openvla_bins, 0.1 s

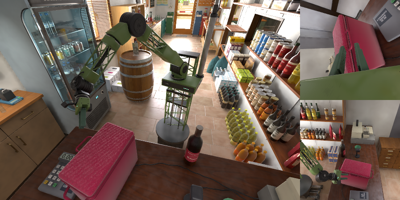R -330 136 662, 20 89 -40, -57 44 69, 26. Base. Camera 796, -1 -79 -61

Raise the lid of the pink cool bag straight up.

129 133 126 128 128 128 63 128 128 128
